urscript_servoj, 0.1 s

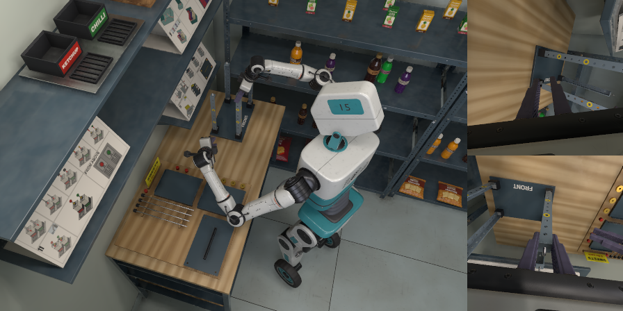R joints 118 -7 -96 40 -71 86 -162, 599 66 337, 29 17 -94, -51 86 0, 24. L joints 33 40 1 97 -100 87 70, 562 266 190, 48 -64 -60, 56 -30 77, 22. Torso joints 391. Base. Camera -321 922 1727, 41 -37 -83, -67 -74 -1
servoj([2.0522, -0.1217, -1.6700, 0.7010, -1.2437, 1.5036, -2.8261]) # right
rq_move(207) # right
servoj([0.5734, 0.7036, 0.0122, 1.7013, -1.7435, 1.5237, 1.2247]) # left
rq_move(211) # left
set_torso([0.391])
set_base([0.000, 0.000, 0.0000])

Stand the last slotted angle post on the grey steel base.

servoj([2.0427, -0.1206, -1.6732, 0.7123, -1.2488, 1.4921, -2.8184]) # right
rq_move(255) # right
set_base([0.000, 0.000, -0.0004])
